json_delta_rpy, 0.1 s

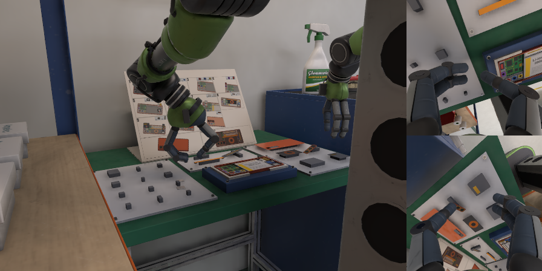R 297 -291 86, 0 0 -100, -86 50 0, 66, tips 0 -42 145, 12 41 147, -12 41 147. L 346 137 48, -2 -11 -99, -42 -90 11, 20, tips 0 19 129, 12 -18 131, -12 -18 131. Base. Camera -282 428 271, 87 -44 -23, -46 -89 -2

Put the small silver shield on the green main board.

{"left": {"position": {"x": 1.3, "y": 9.6, "z": -2.6}, "rotation": {"roll": 0.1, "pitch": 0.5, "yaw": 2.8}, "grip": 0.15}}
